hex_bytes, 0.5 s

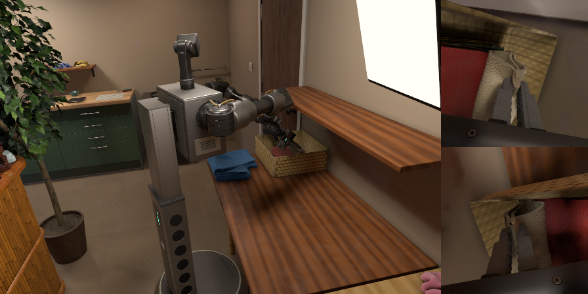R 398 678 1486, 76 65 7, -64 76 -10, 9. L 361 665 1711, 74 65 19, 64 -76 11, 8. Base. Camera 822, -2 40 92, 100 6 0

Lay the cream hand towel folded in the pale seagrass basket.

80FA4F7714B384A7CBF497FC5647CFB4B833844F3C800800800
